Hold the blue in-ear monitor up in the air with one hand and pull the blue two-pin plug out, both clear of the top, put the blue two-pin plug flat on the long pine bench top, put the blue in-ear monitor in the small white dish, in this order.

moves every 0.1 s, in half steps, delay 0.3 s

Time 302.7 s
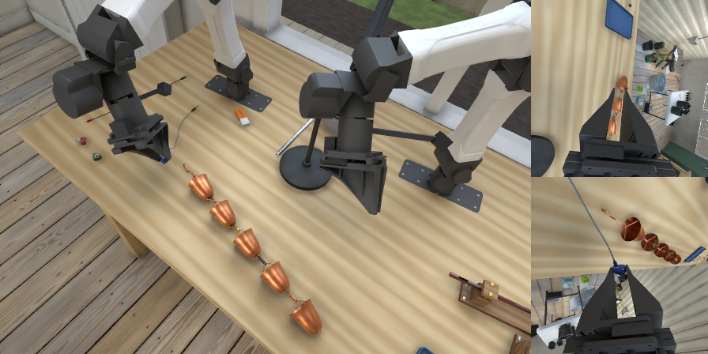C555 R459637361539584462592462509021 L554617317506570429440446441016

R592470471477472473500 L489492513488522492500
R589476454475472473500 L490490511490522492500
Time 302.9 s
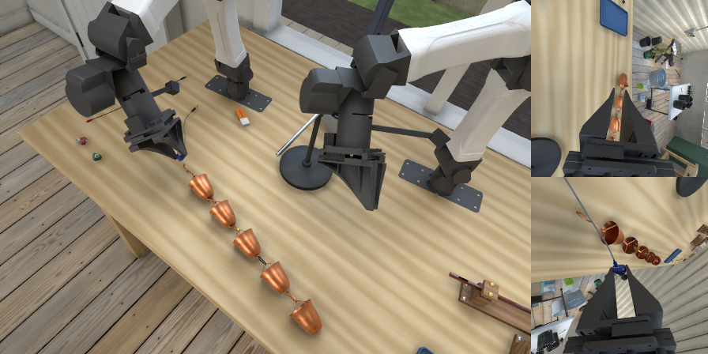C555 R468635360549578461587455520021 L552617318503568427434447447016

R587482440477472473500 L488490511490524491500
R588486432480474472500 L490490511488522492500
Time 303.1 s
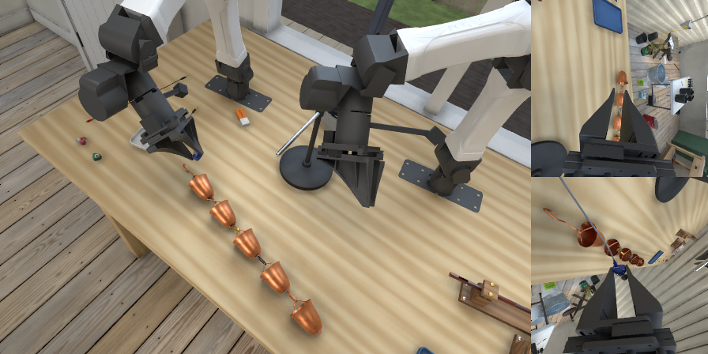C555 R476632358559570461581449531021 L551617319500566425428448454016

R587484428480474472500 L490492511488522492500
R590482426480474472500 L491492510489522490500
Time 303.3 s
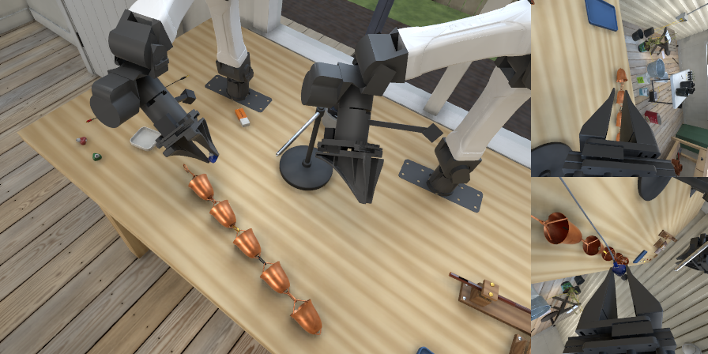C555 R485630353569562462572445541021 L550616321496565424423449461016

R591480423479472474500 L489492507489522490500
R593480421479474474500 L491494508488522492500
